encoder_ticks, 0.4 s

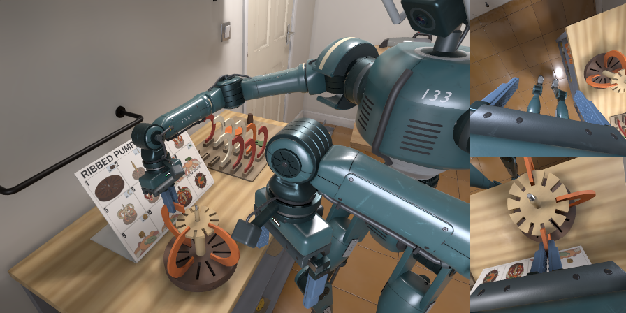R joints 70 43 -74 70 -92 89 85, 534 -283 165, -11 18 -98, 87 49 -1, 6. L joints 91 29 -78 93 -89 102 -116, 477 109 327, 0 0 -100, 0 -100 0, 110. Torso joints 470. Base. Camera 686 334 719, -41 -73 -54, -87 49 -1
2844,2541,1210,2839,1001,3055,3010,6,3078,2382,1159,3107,1037,3209,727,110,470,0,0,2048

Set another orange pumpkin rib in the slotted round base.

2840,2539,1209,2836,1000,3051,3007,0,3078,2382,1159,3107,1037,3209,727,110,470,0,0,2048
